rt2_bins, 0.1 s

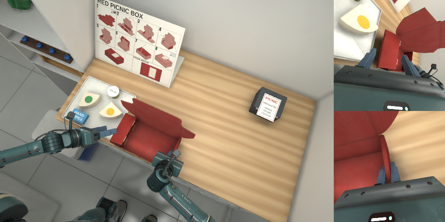R 464 -110 32, 64 -3 -77, -2 -100 3, 9. L 427 168 110, 64 -51 -57, -1 -75 66, 72. Base. Camera 317 -143 967, 31 14 -94, 41 -91 0

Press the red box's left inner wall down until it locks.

0 130 125 128 128 128 129 242 132 125 123 126 128 129 89 128 128 128
